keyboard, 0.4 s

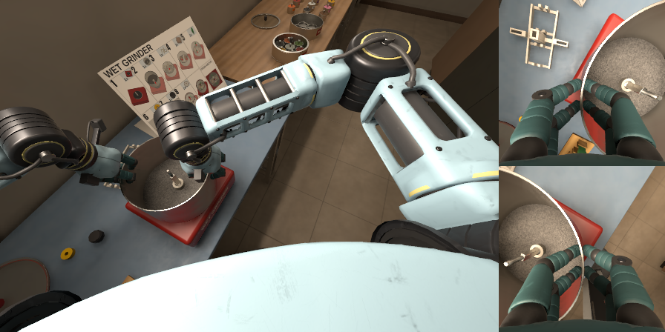R -104 436 231, -2 97 22, 100 1 5, 0, tips 18 -7 131, 19 7 131, -19 7 131, -19 -6 131. L -319 437 220, -1 97 22, 100 0 5, 0, tips 18 7 131, 19 -6 130, -19 -6 130, -19 8 131. Base. Camera 626, 0 87 48, 100 0 0

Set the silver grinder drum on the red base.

R> d25 r43 w8 j1 z35 thumb 0 -22 -1 index 0 18 0 middle 0 18 0 ring 0 -23 -1 L> a25 r41 w22 k2 e3 j1 z50 thumb 0 34 -1 index 0 -30 1 middle 0 -31 1 ring 0 35 -2
